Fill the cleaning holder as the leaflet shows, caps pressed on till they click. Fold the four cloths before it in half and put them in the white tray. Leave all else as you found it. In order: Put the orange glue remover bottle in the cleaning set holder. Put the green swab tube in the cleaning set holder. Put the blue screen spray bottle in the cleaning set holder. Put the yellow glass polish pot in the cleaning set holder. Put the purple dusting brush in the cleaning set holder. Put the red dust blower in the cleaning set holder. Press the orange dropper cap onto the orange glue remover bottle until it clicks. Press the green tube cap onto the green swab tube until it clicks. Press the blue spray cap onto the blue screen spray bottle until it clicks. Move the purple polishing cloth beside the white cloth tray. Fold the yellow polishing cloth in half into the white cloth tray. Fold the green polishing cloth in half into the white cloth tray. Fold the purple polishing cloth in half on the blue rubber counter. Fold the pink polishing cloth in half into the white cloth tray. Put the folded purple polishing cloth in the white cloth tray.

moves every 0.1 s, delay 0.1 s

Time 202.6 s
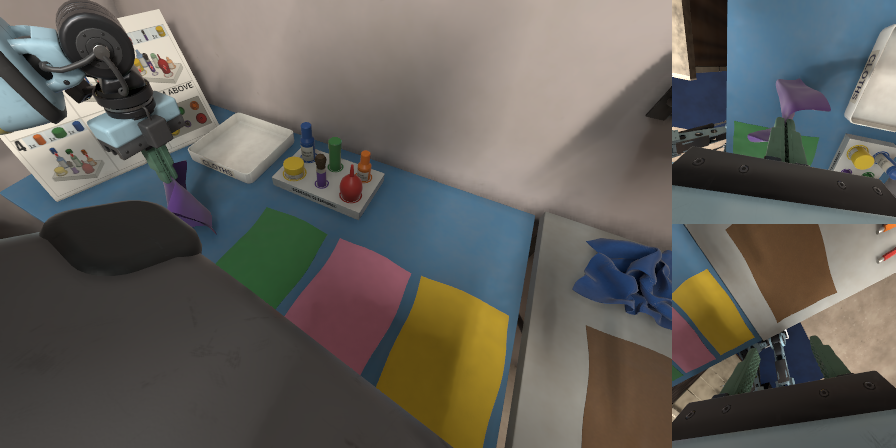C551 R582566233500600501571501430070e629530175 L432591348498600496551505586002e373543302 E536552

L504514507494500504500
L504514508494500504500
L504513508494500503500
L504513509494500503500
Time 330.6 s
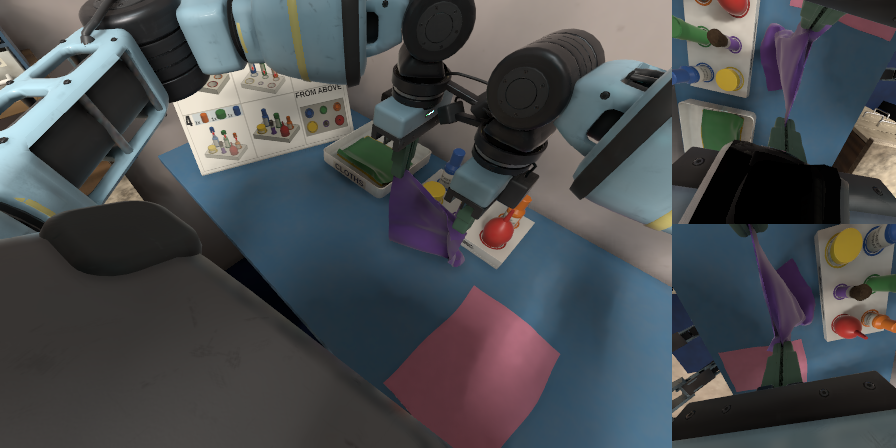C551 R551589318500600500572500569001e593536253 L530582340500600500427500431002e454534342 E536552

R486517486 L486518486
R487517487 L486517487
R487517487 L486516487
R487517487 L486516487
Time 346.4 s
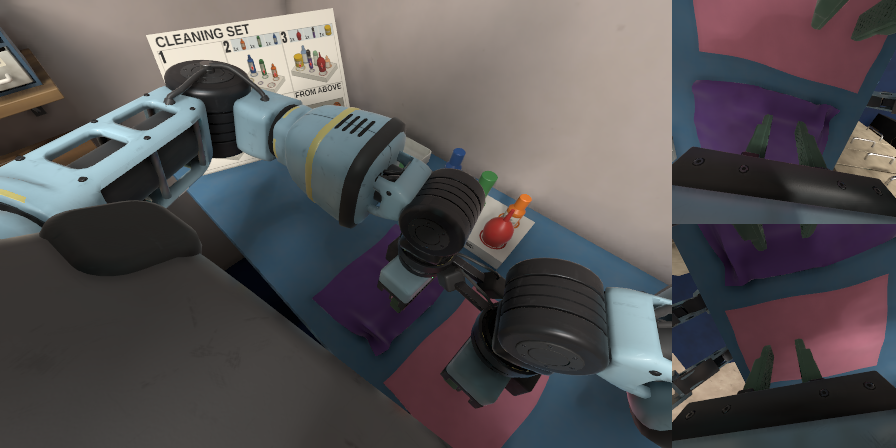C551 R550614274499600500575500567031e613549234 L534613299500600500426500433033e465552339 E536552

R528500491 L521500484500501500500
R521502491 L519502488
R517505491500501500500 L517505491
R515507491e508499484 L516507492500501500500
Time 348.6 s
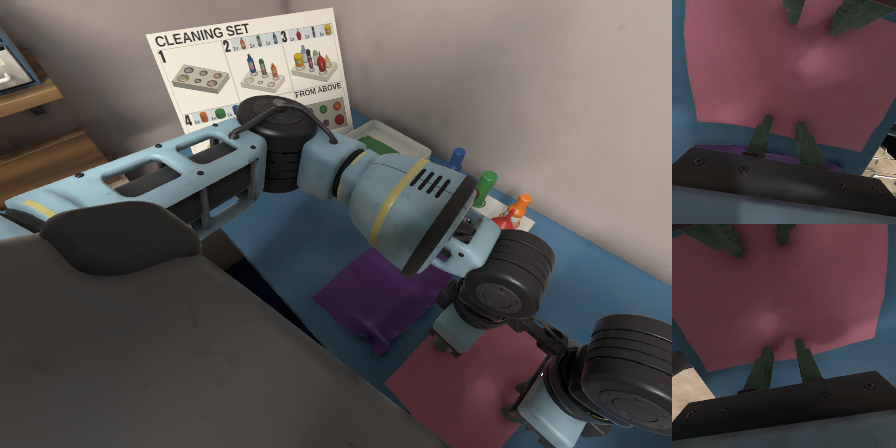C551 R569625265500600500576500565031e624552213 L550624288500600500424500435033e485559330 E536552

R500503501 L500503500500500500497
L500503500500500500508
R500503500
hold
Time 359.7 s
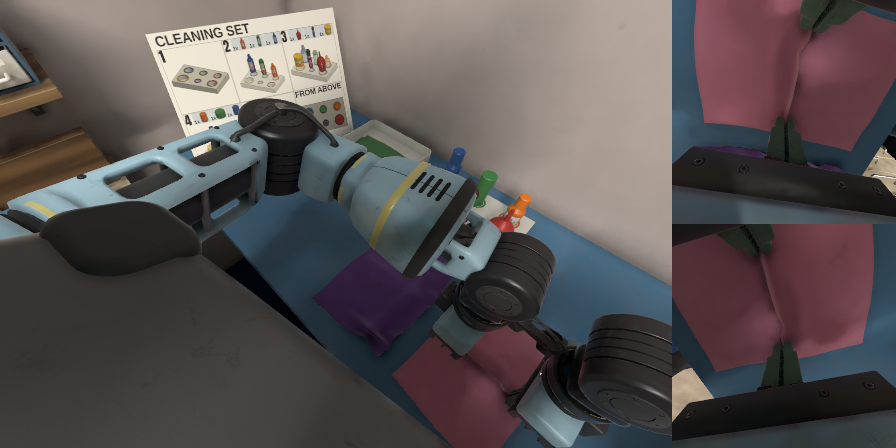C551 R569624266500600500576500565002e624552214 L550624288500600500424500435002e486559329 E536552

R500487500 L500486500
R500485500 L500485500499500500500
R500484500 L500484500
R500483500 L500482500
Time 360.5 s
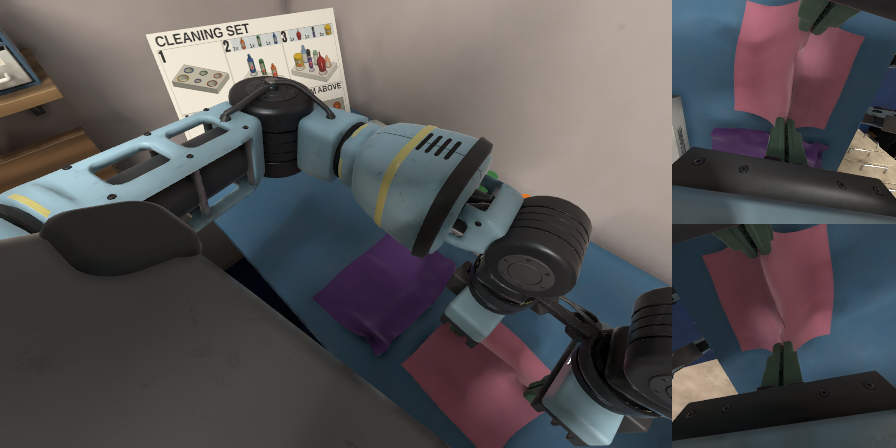C551 R569610266500600500576500565002e625545213 L550609288500600500424500435002e486553331 E536552

R499479500 L499478501
R499478501 L499478500
R498477502e500484501 L498477501
R494474506 L494474506
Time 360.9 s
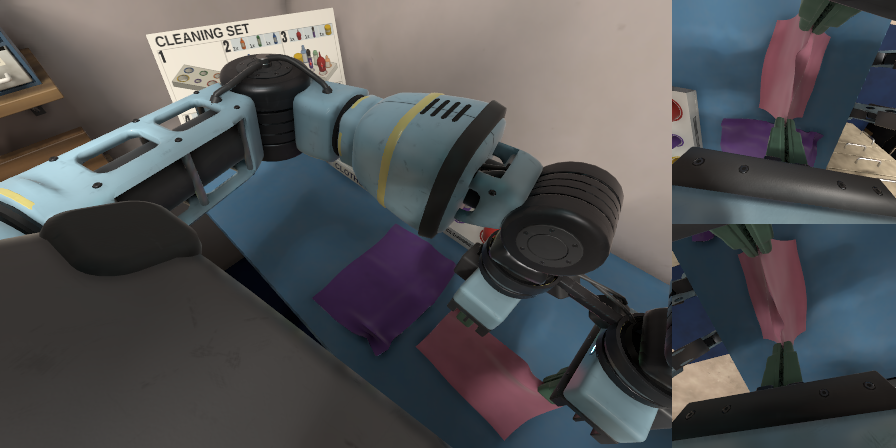C551 R569601266500600500576500565002e625541213 L549600288500600500424500435002e485547332 E536552

R489472511 L489471511
R484473516 L485473516
R481476519 L481477519
R479484521 L479484521
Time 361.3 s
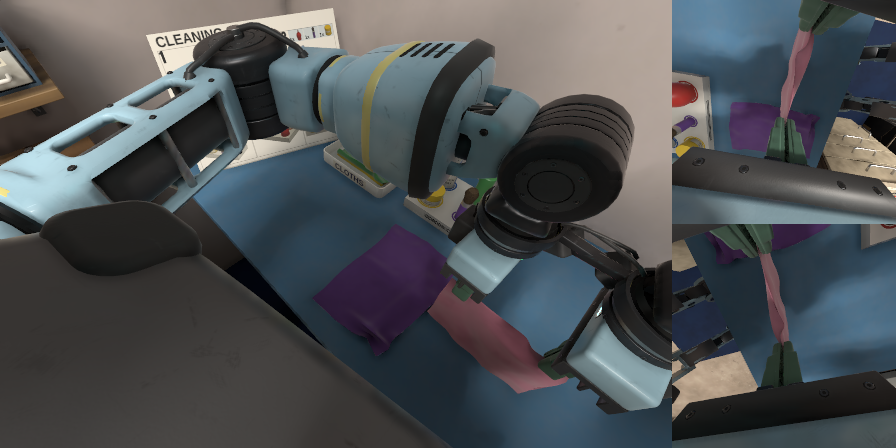C551 R563589272500600500576500565002e622534219 L544588294500600500424500435002e480541334 E536552

R478491522 L478491522
R476495524e481494528 L476495524e467496511
R473496526e478495530 L473496526
R470497529e475497531 L470496529
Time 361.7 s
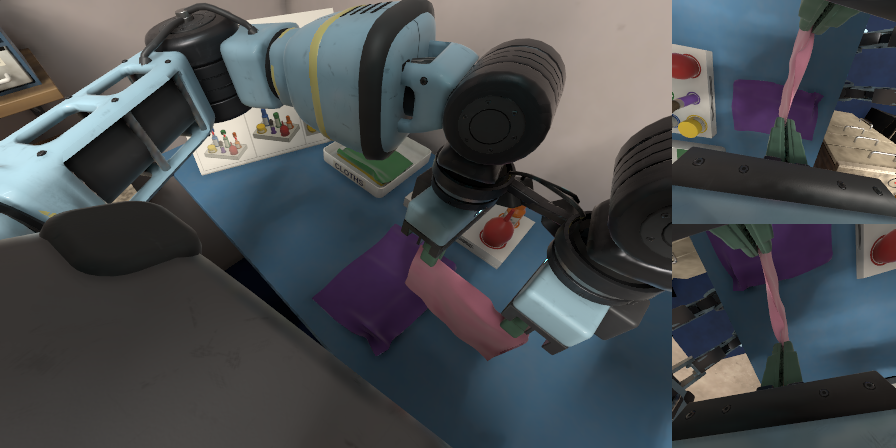C551 R553585282500600499576500565002e614530231 L534584304500600500424500435002e468539339 E536552

R470497530e473498530 L470497530
R473498527e474499526 L473498527
R477500522e477500521 L477500522
R484500516e485500513 L484500515
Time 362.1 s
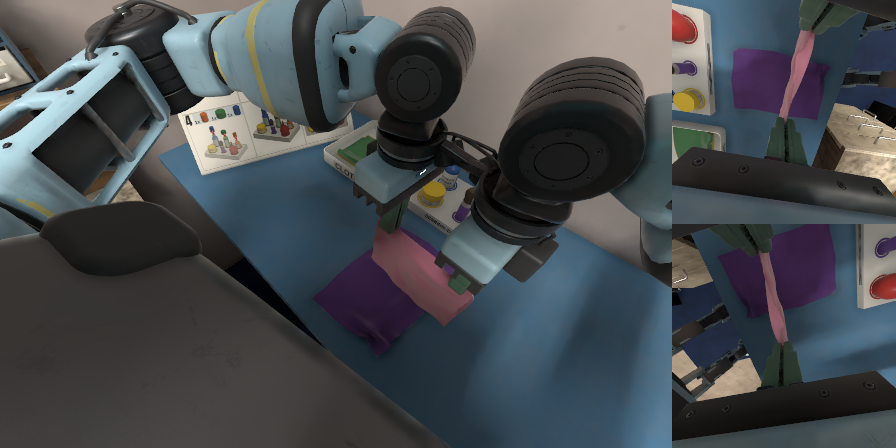C551 R541584294500600499576500565002e603529245 L522583316500600500424500435002e452538342 E536552

R491500509e490499508 L491500509
R496500504 L496500504
hold
hold
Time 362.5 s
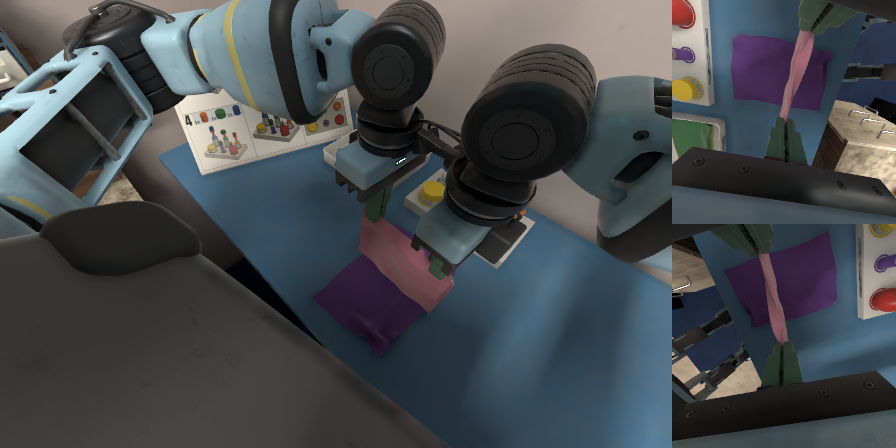C551 R538584297500600500576500565002e597529249 L518583319500600500424500435002e445539342 E536552

hold
hold
hold
hold
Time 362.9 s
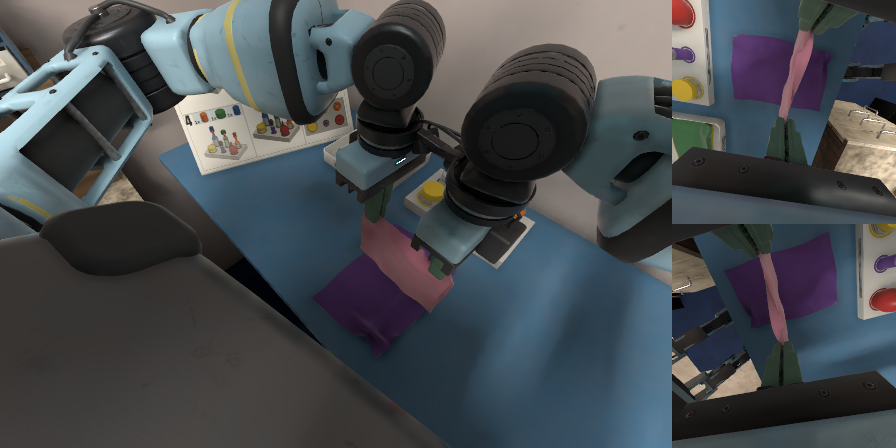C551 R537584297500600500576500565002e597529249 L518583319500600500424500435002e445539342 E536552

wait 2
B504500504
B515500515
R501501501 L501501502 B529501529
B543502543
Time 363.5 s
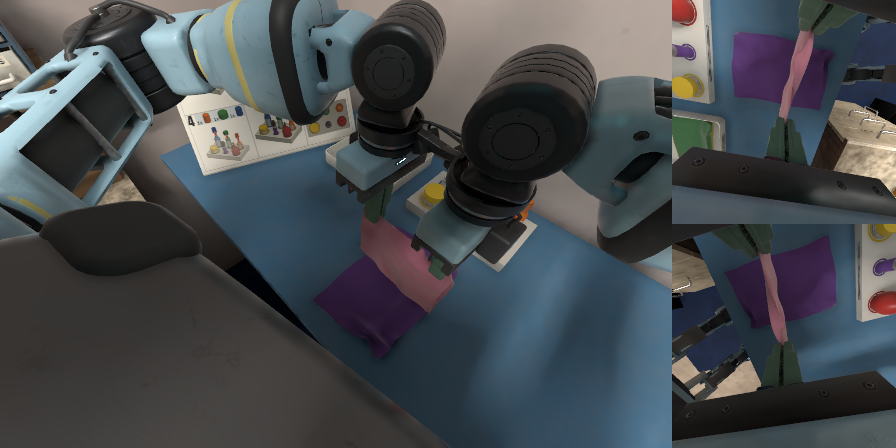C551 R538583298500600500576500565002e598529250 L519582320500600500424500435002e446539343 E536552

B553503552
B557504557
B556504556
B550503550
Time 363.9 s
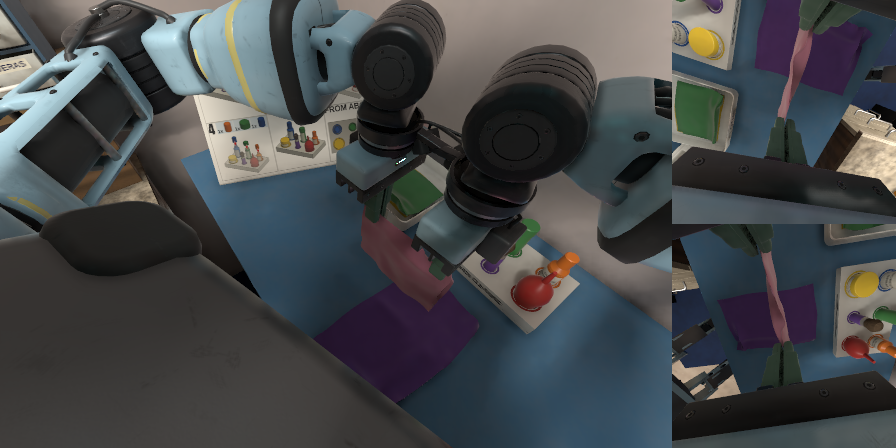C551 R538584297500600500576500565002e597529249 L518583319500600500424500435002e445539342 E536552

B539502540
B525501526
B510501511
R498498497501500500500
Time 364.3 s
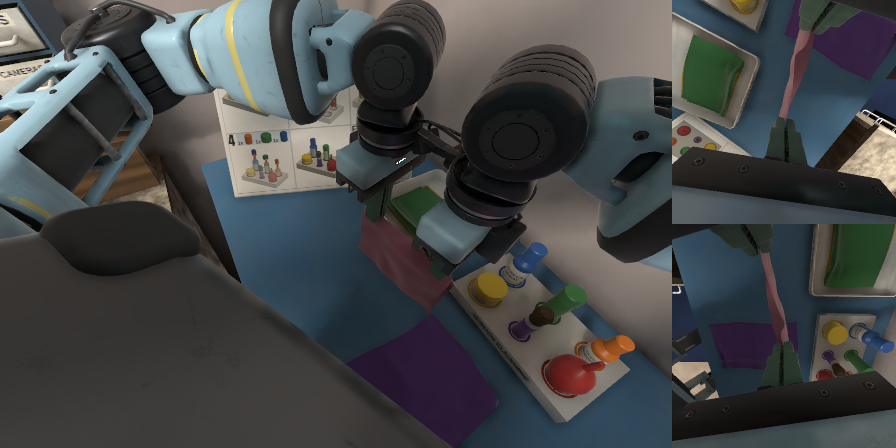C551 R537584297500600499576500565002e597529250 L518583319500600499424499435002e444539342 E536552

hold
hold
L501501501500499500500
hold
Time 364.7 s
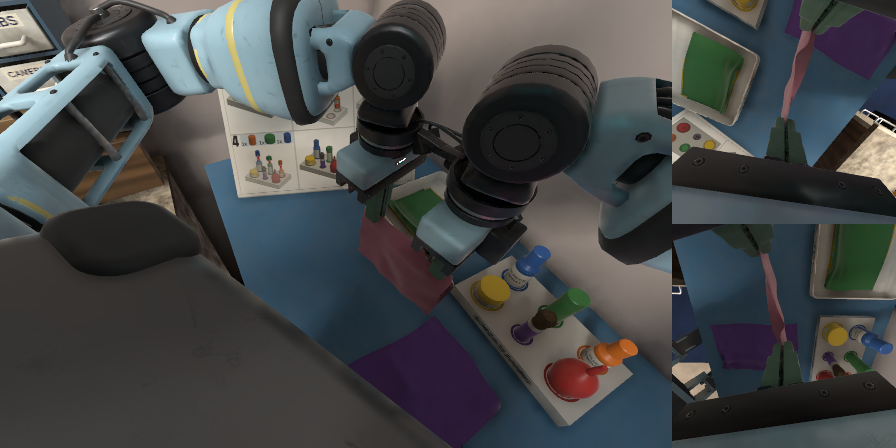C551 R538584297500600500576500565002e598529249 L519583320500600500424500435002e446539343 E536552

hold
hold
hold
hold
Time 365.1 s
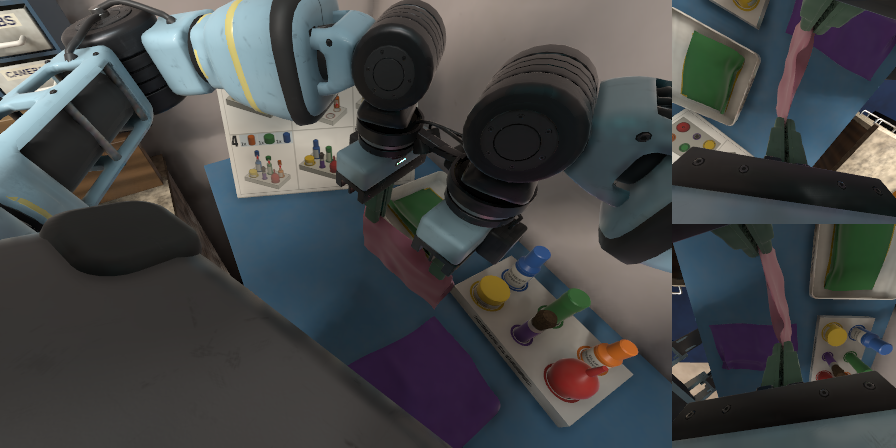C551 R538584297500600500576500565002e598529249 L519583319500600500424500435002e445539342 E536552

hold
hold
hold
hold
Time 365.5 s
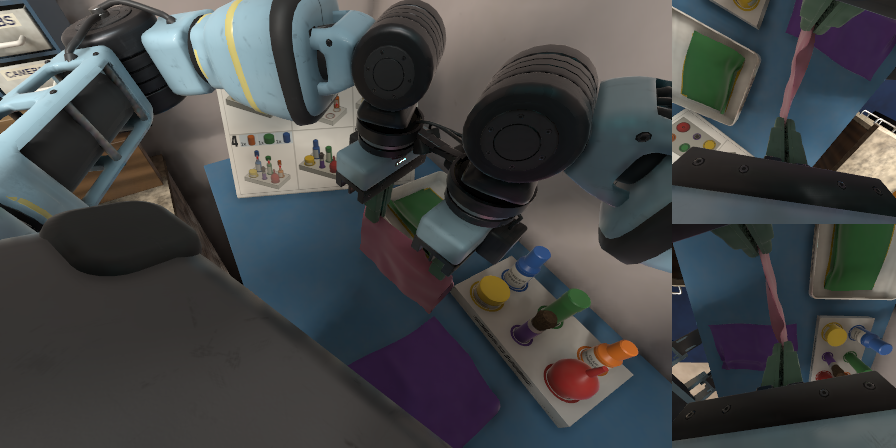C551 R538584297500600500576500565002e598529249 L519583319500600500424500435002e445539342 E536552

hold
R501500503 L501500503
R502499507501501499500 L503499508501501499500
R504499513502502497500 L506498514502502497500
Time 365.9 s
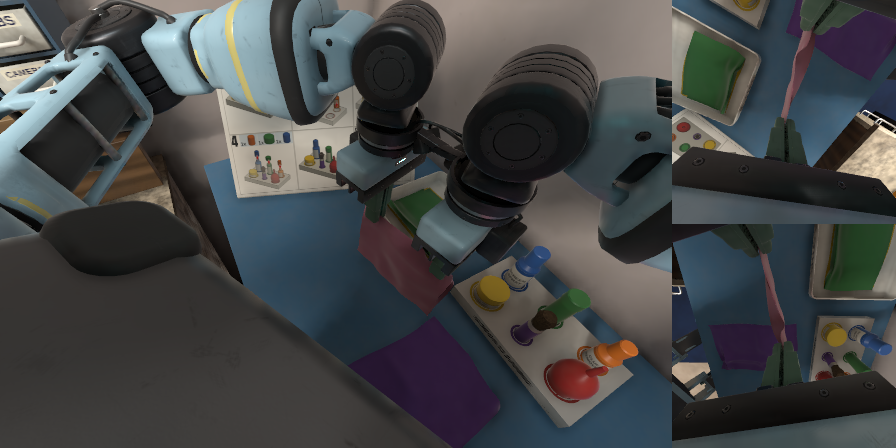C551 R538584298500600500576500565002e598529249 L519583320500600500424500435002e445539342 E536552

R506498518503503496500 L509498521503503496500
R509498525504504495500 L513498528504504495500
R512498530505505494500 L517498532505505494500
R515498531505505494500 L520498534506505494500
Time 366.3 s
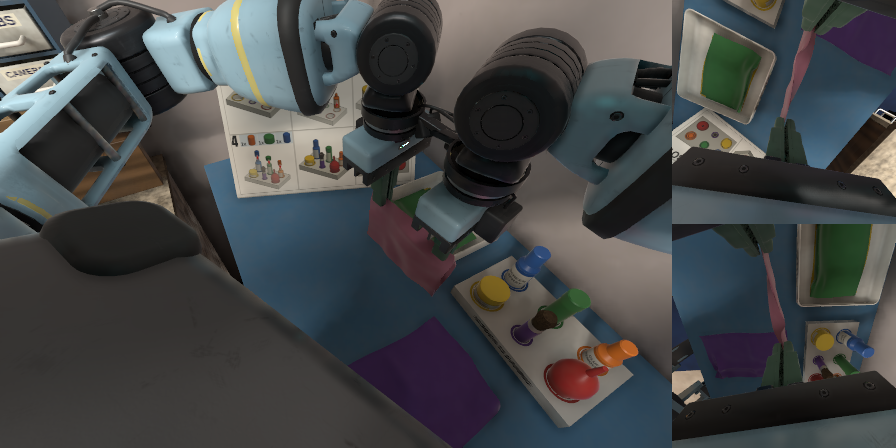C551 R540583306506600504579493561002e594528251 L523582329505600503421506438002e445539342 E536552

R516498531505505494500 L521498534506506494500
R518499531505506494500e488495508 L523499534505506493500e506499500
R519500531504506494500e487495506 L524500534505506493500
R521501531504506494500 L526500535505506494500
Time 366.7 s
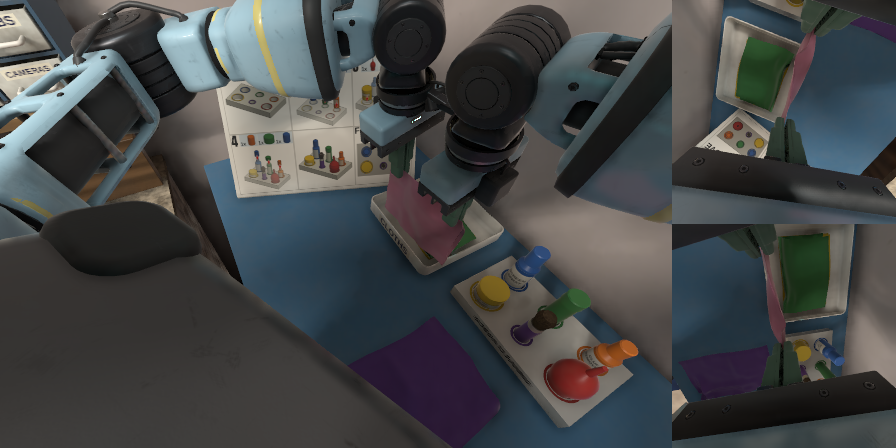C551 R548582319515598510582482554002e589527255 L532581343515598509418518446002e447540342 E536552

R522502530504506493500 L528501535504506494500
R523502528504505494500 L528501531504505493500
R523502525504504494500 L527502527504504494500
R523503519503503495500 L526503520503503495500
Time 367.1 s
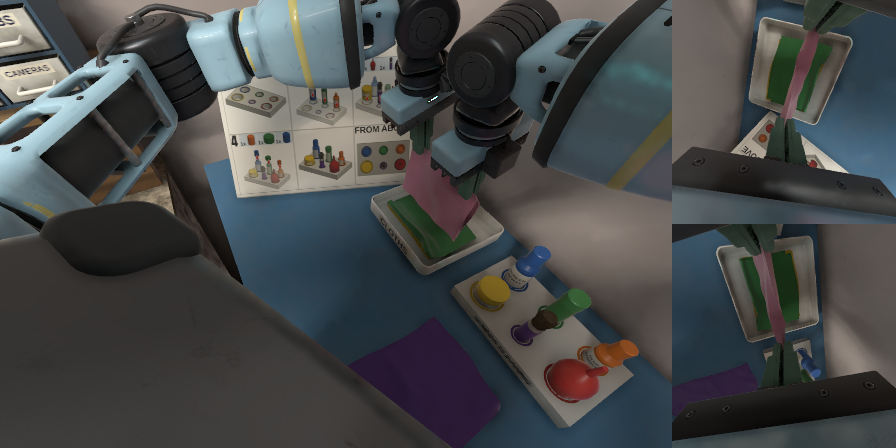C551 R557583332525596513585472545002e582527258 L544582358525596513415528455002e454541342 E536552

R523504514502501496500 L525503514503501495500
R523504512502500496500 L523503512503500496500e517499497
R522505511502500496500 L522504511502500496500
R520506510502500497500e499502501 L520505510502500496500
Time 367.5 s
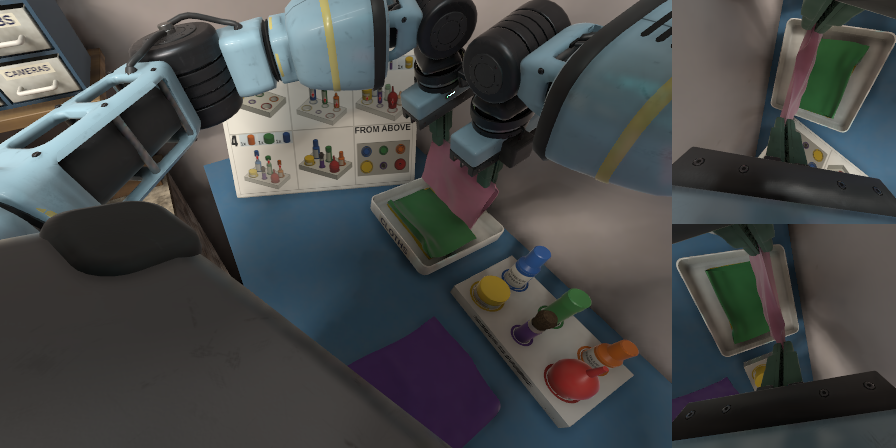C551 R567584339531594515584465542002e580529260 L555583365531594516416535458002e462542340 E536552

R517507509502500497500 L518507509502500497500
R514507507 L515507508
R511508506501500498500 L511508506501500498500
R509509505501500498500 L508509504501500497500
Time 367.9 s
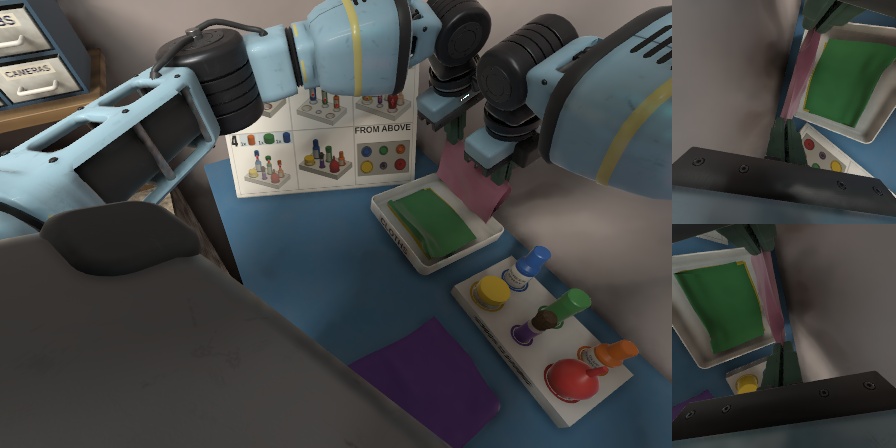C551 R575587343535592517582461541002e579531260 L562585369535592518418539459002e469543339 E536552

R506509503501500498500 L505510503501500498500
R503510502 L504509502501500499500
R502510500501500499500 L502510500
R499509499 L498510499
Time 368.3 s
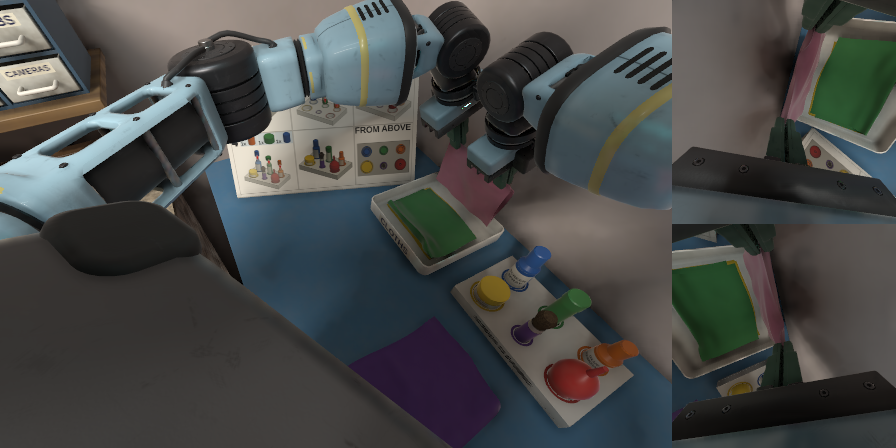C551 R578591345537591519581458541002e579534261 L566590370537591519419542459002e471546338 E536552

R496508498 L495508498
R493508497 L493507497500500499500
R492508496 L492509496
R491509495500501499500 L491510496500500499500
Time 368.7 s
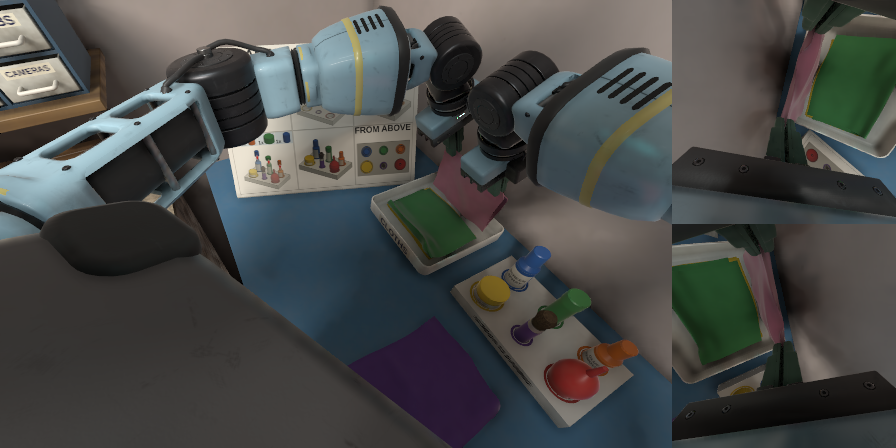C551 R576595344538591519581458541002e580536260 L564594369538591519419542459002e469548338 E536552

R490511495501500498500 L491510495501500499500
R489511495501500498500 L489510495501500498500
R490511494501500498500 L489511494501501498500
R489511494501500498500e498500501 L489512494501501498500
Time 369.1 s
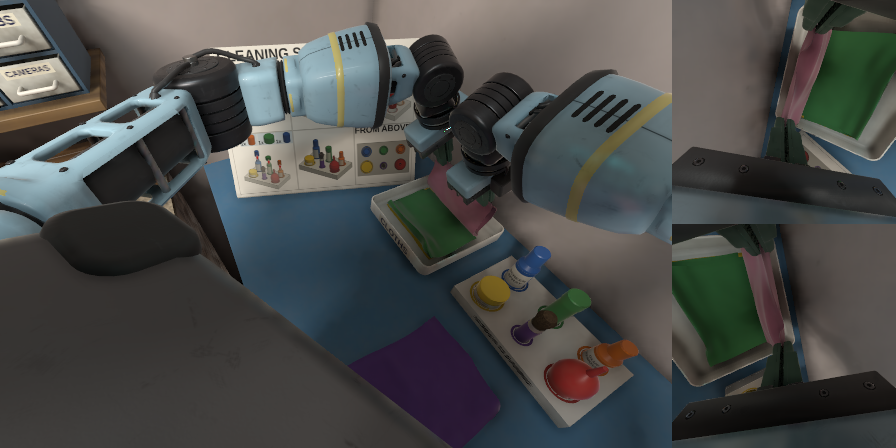C551 R573599342540590520580456540002e580537260 L560598368539590520420544460002e462551340 E536552

R489512495501500498500 L489512494501500498500
R488512495501500498500 L489513494501500497500
R488513494501500498500 L489513494501500497500
R489512494501500497500 L488513494501500498500
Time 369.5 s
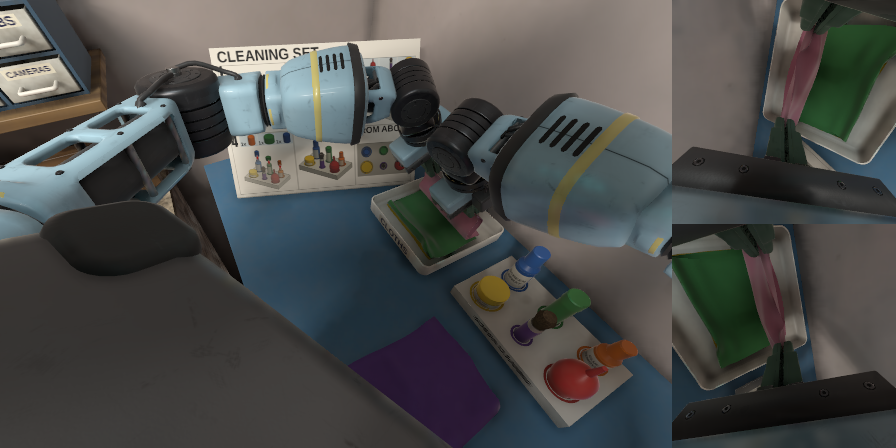C551 R567605339542588521579453539002e579538261 L555604365543588521421548461002e455554341 E536552

R489513494501500497500 L489512494501500498500
R489512495501500498500 L490512495501500497500
R490511495501500498500 L490511495e486503500
R491510495502500498500 L490510495501500498500e487502500
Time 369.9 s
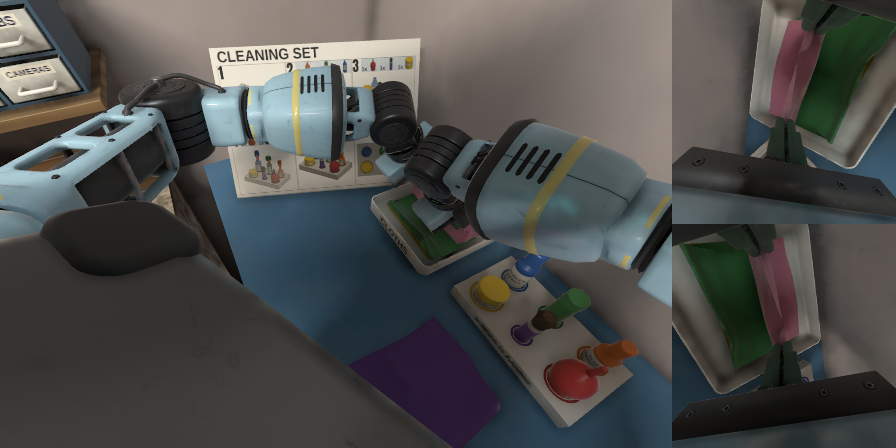C551 R562610337546586523577449539002e577541262 L550609363546586523423551461002e448558340 E536552

R491510495502500498500 L491510495501500498500
R491510496501500498500 L491511495501500498500
R491509496501500498500 L491509496501500498500
R491508496501500498500 L492508496501500498500
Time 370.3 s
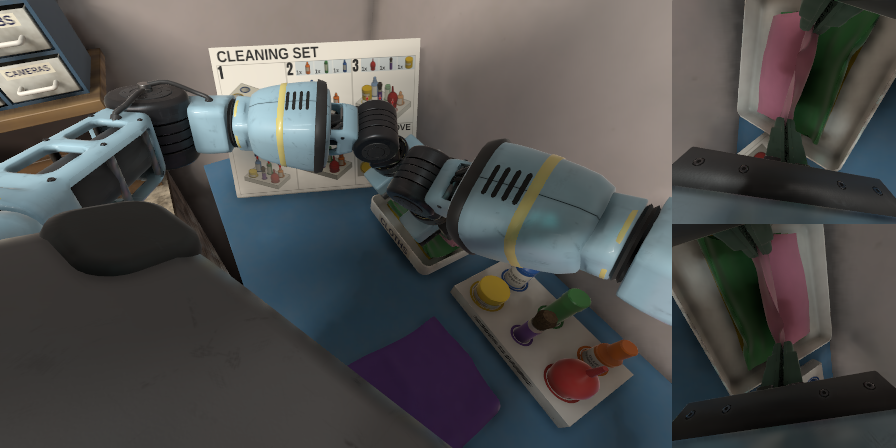C551 R559614335548584524575446538002e575543262 L546613360548584524425554462002e443559340 E536552

R493508496501500498500 L493508496501501498500
R494507496 L494507497501500498500
R495505497500500499500 L495505498
R497503499500500499500 L496503498501500499500
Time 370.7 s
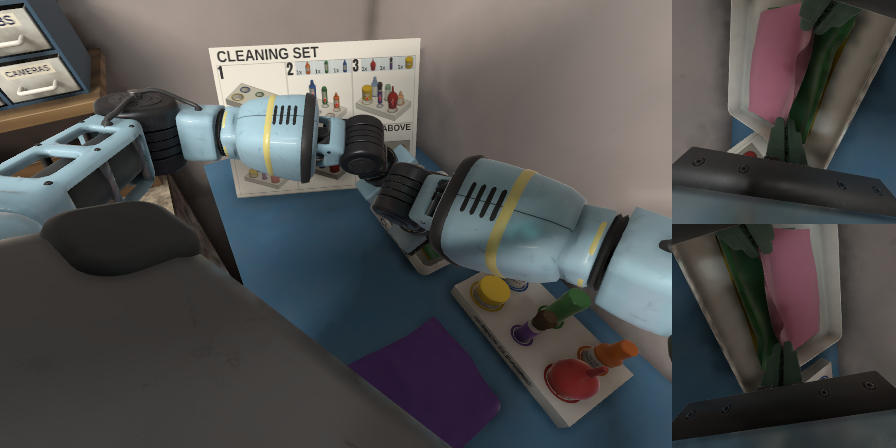C551 R555618333550583526574444537002e573545263 L543617359551582525426557463002e438561339 E536552

R498502499 L498502499
hold
hold
hold
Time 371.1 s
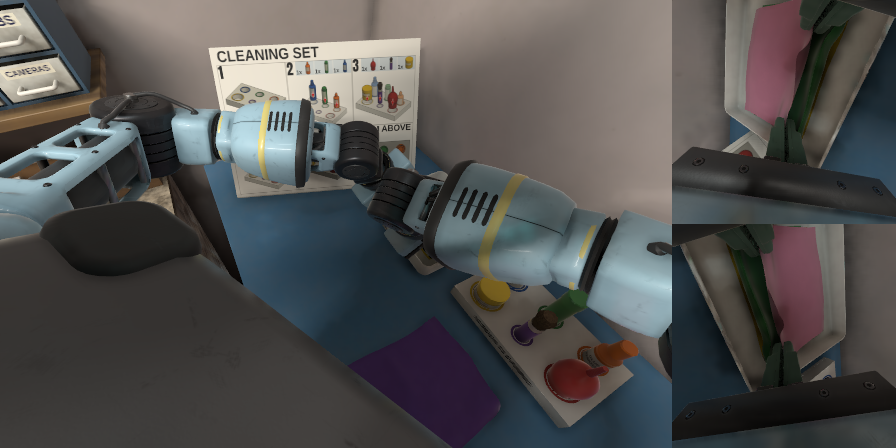C551 R554619333551582526573443537002e572546263 L542618358551582526427558464002e437562339 E536552

hold
hold
L500499499
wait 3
R500500500500500499510 L500500500500500500510
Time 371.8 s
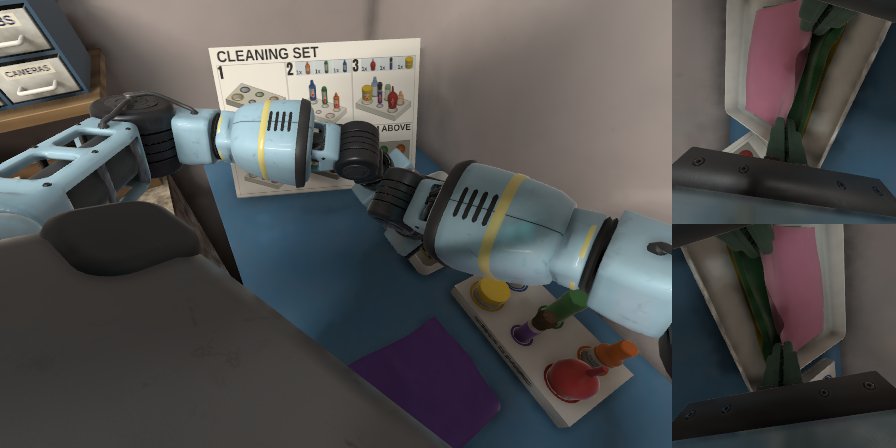C551 R554619333551582526573443537002e572546263 L542618358551582526427558464002e437562339 E536552

R500500500500500499507 L500500500500500500507
hold
hold
R500500500500500500510 L500500500500500500510
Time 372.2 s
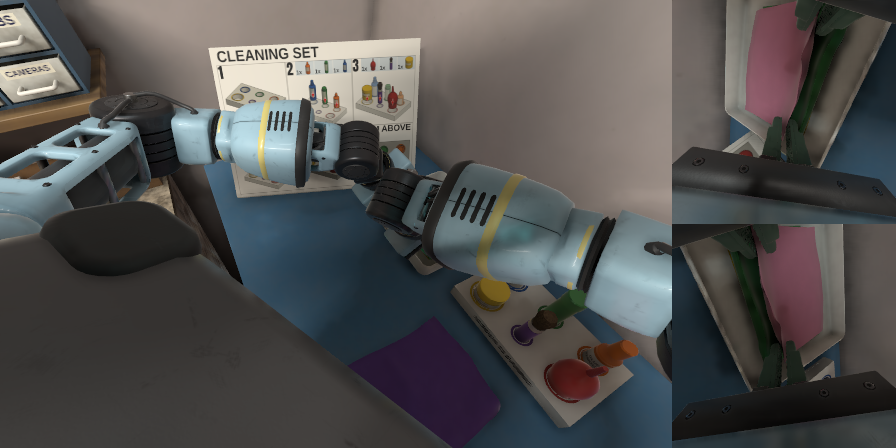C551 R554619333552582526573442537008e572546263 L542618358551582526427557464008e437562339 E536552

hold
hold
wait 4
R499499500
R498498499e499495500 L498498500
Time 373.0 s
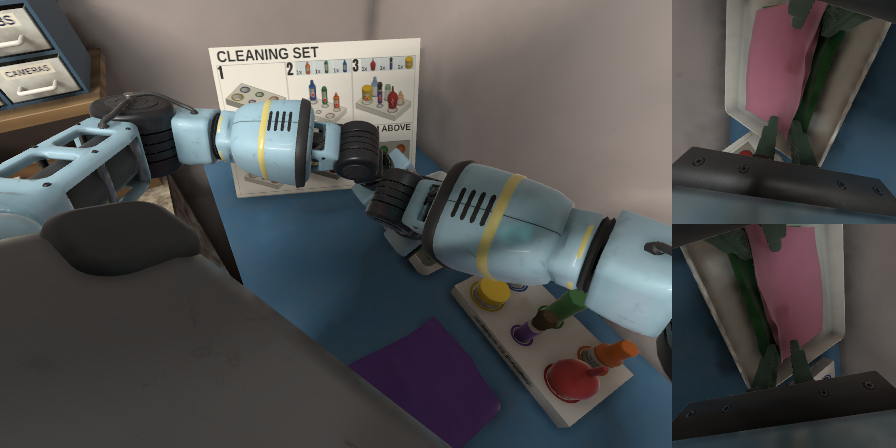C551 R554619333552582526573442537018e572546263 L542618358551582526427557464018e437562339 E536552

R498497498 L497497499
R497495497 L496494499
R495493497 L496493498
R494491497500500501500 L495490497
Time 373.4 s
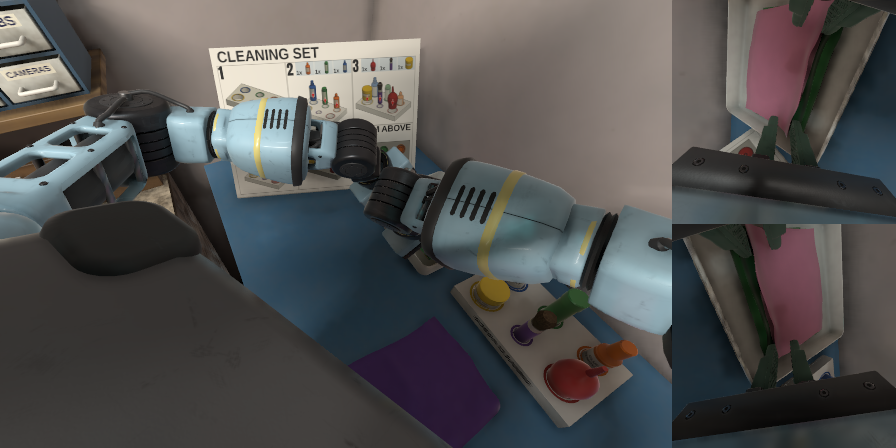C551 R553618332552582526573442537018e572544264 L540616358551582526427557464018e436561339 E536552

R493489497 L494489497499500501500
R493486496499500502500 L492486496498500502500
R492484495498500503500 L491484495498500504500
R491483493498500505500 L490483494498500505500
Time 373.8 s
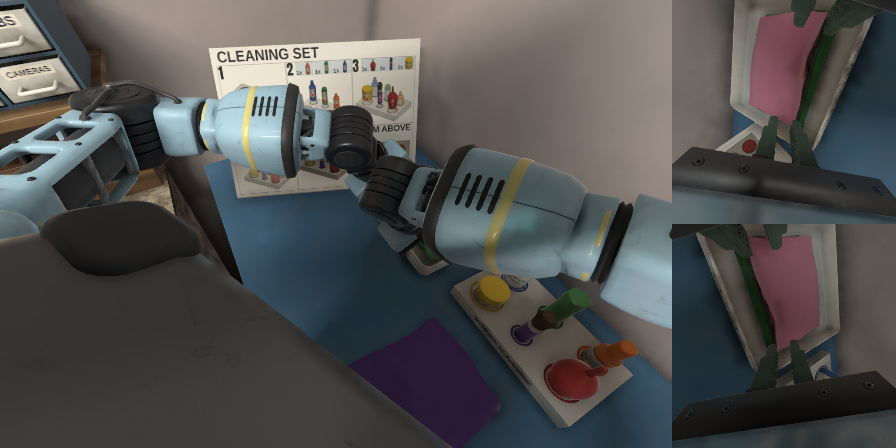C551 R550613330550583525574444537018e572541263 L538611356550583525426556463018e433559339 E536552

R489482491497500505506 L490483491497500505506
R489482487496500506500 L489482487497500506500
R489482484496500507507e511487495 L489482484496500507507
R491484483497500507500e511487495 L491484483496500508500
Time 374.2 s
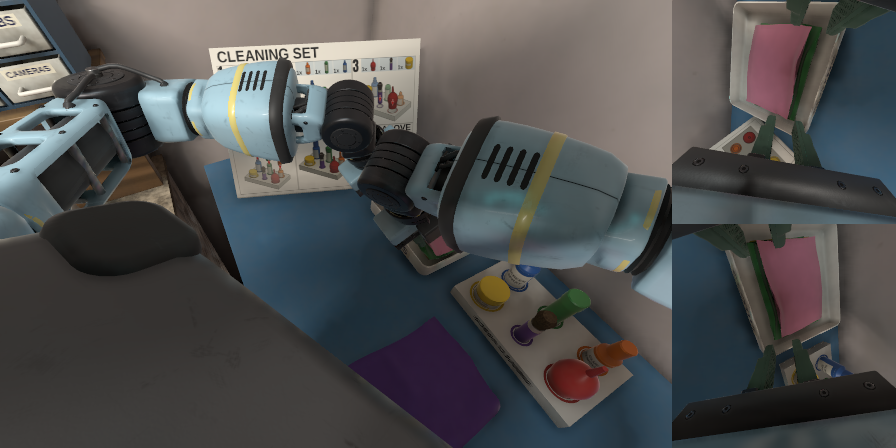C551 R546605326543588522578452540024e575537262 L533604352543587522422549461024e432554340 E536552

R492487484497500507500 L493487484497500507500
R494491489497501505500 L495491488498500505500
R497495493498501503500 L496495493498500503500
hold
